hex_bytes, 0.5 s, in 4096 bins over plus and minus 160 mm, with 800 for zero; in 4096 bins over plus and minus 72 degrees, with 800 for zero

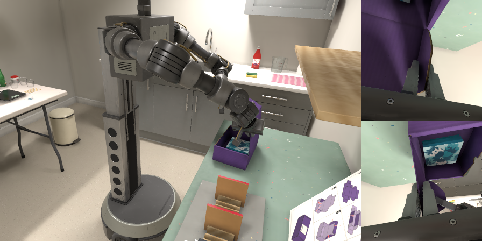R 309 466 834, 40 70 59, -88 11 46, 7. L 376 471 1022, 79 48 -38, 43 1 90, 12. Base. Camera 1491, 2 45 89, 100 -5 0

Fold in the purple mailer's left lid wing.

800800800800800800F277F379580D6A28026F8E4E800800800
